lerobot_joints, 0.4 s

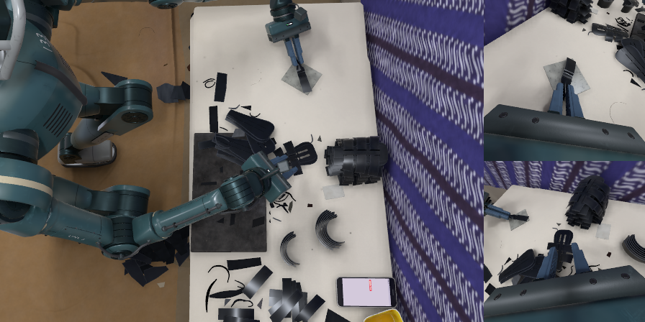R joints 26 6 -15 89 32 -68 161, 597 -82 99, 57 48 -66, 61 -79 -5, 28. L joints 58 18 -17 16 76 -73 82, 643 248 26, 28 -70 -66, -93 -37 -1, 8. Torso joints 30. Camera 507 -448 1279, -2 31 -95, 100 -2 -2
{"right_j1.pos": 26.4, "right_j2.pos": 6.5, "right_j3.pos": -15.3, "right_j4.pos": 89.3, "right_j5.pos": 32.4, "right_j6.pos": -68.2, "right_j7.pos": 160.6, "right_grip.pos": 26, "left_j1.pos": 57.7, "left_j2.pos": 18.1, "left_j3.pos": -16.8, "left_j4.pos": 16.1, "left_j5.pos": 76.0, "left_j6.pos": -73.1, "left_j7.pos": 82.3, "left_grip.pos": 7, "t1.pos": 30.4}

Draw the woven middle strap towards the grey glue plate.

{"right_j1.pos": 26.4, "right_j2.pos": 6.5, "right_j3.pos": -15.3, "right_j4.pos": 89.3, "right_j5.pos": 32.4, "right_j6.pos": -68.2, "right_j7.pos": 160.6, "right_grip.pos": 26, "left_j1.pos": 58.4, "left_j2.pos": 17.9, "left_j3.pos": -17.1, "left_j4.pos": 15.0, "left_j5.pos": 75.7, "left_j6.pos": -73.2, "left_j7.pos": 82.3, "left_grip.pos": 25, "t1.pos": 30.4}
